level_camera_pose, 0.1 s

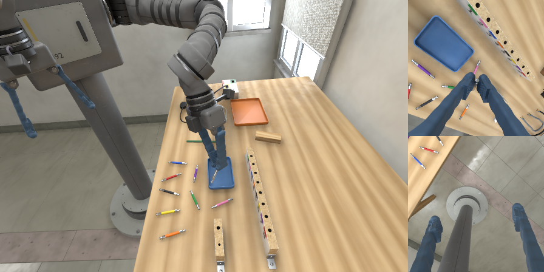R -373 258 390, 0 100 0, -67 0 -74, 124. L 6 400 336, 19 95 -26, 56 -32 -77, 5. Camera 523, -6 67 74, 100 8 0
R407565347500600500433500426124 L501600334519595474556468423005

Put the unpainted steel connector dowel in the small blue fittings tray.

L502603340510595470571472435000
